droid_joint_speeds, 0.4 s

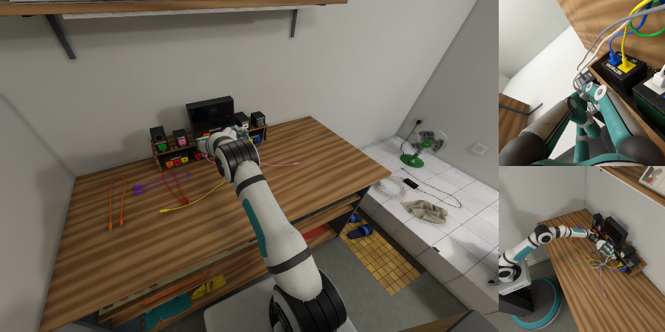R joints -4 59 64 -88 72 32, 823 -180 161, 32 -93 -20, 95 32 1, 24, tips 0 28 100, 12 -3 149, 14 12 149, -8 11 146, -9 -2 147. Torso joints 583. Base. Camera 20 153 735, 67 -30 -68, -41 -91 0

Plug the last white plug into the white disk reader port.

[0.00, 0.20, -0.04, -0.56, 0.12, 0.25, 0.94, 0.000, 0.000, 0.000, 0.000, 0.000, 0.000, 0.000, 0.000, 0.000, 0.000, 0.000, 0.000, 0.000, 0.000, 0.000, 0.000, 0.000, 0.000, 0.000]
